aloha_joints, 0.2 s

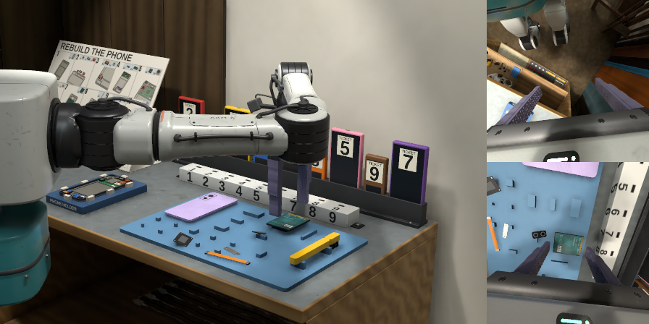R joints 91 92 -86 93 -90 95 -48, 360 -563 59, 0 0 -100, 77 -64 0, 85. L joints 116 45 -88 121 -64 97 -102, 337 159 181, 0 0 -100, 0 100 0, 128. Torso joints 265. Camera -1168 -424 639, 95 -3 -31, -3 -100 1
[2.022, 0.784, -1.537, 2.116, -1.112, 1.698, -1.772, 1.00, 1.585, 1.602, -1.497, 1.630, -1.565, 1.658, -0.844, 0.66, 0.265]

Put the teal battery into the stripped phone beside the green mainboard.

[2.022, 0.784, -1.537, 2.116, -1.112, 1.698, -1.772, 1.00, 1.562, 1.605, -1.512, 1.633, -1.567, 1.621, -0.844, 0.66, 0.265]
